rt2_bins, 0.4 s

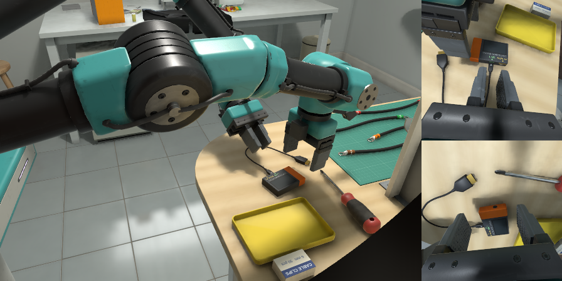R 791 4 62, -6 -2 -100, 37 -93 0, 74. L 704 63 65, 31 -78 -54, -93 -37 0, 19. Camera 461 -573 514, 16 82 -55, 98 -19 0

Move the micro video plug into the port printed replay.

0 125 127 122 128 128 128 55 130 123 124 128 128 128 202
